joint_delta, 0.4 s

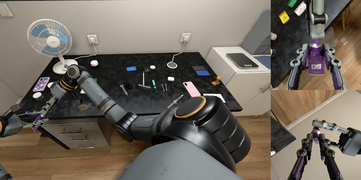R joints 33 -4 81 48 -93 168, 612 -9 944, 19 79 -58, -51 59 62, 15. L joints 34 -6 81 34 -95 95, 621 33 913, 24 -64 -73, -95 0 -31, 33. Torso joints 682. Camera 108 -58 1415, 45 -50 -74, -74 -67 0

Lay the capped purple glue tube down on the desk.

R469552549578482300543 L485513492572505491496
